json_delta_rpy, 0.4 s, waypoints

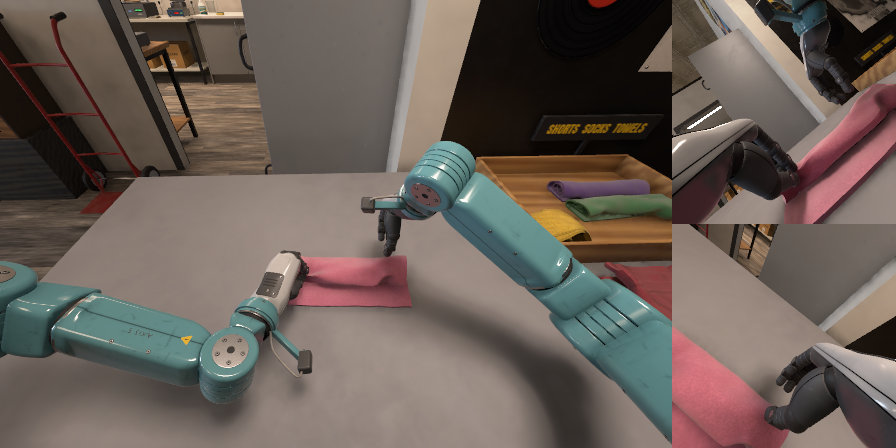R 550 -102 894, -14 9 -99, 99 -2 -14, 32, tips 15 23 124, 21 70 126, 4 70 125. L 503 68 858, 63 -20 -75, -75 11 -66, 0, tips 16 -36 124, 21 -50 125, 6 -48 124. Base. Head 0 43. Camera 185 0 1285, 73 0 -68, 0 -100 0

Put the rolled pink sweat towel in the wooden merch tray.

{"right": {"position": {"x": -0.7, "y": -4.5, "z": -31.4}, "rotation": {"roll": 0.6, "pitch": -0.1, "yaw": -0.4}, "thumb": {"thumb_x": 0.1, "thumb_y": -0.2, "thumb_z": 0.0}}, "left": {"position": {"x": 0.0, "y": 0.1, "z": -0.2}, "thumb": {"thumb_x": 2.8, "thumb_y": -31.1, "thumb_z": -14.2}, "index": {"index_x": -3.0, "index_y": 23.4, "index_z": -12.1}, "middle": {"middle_x": -1.2, "middle_y": 7.4, "middle_z": -4.3}}}
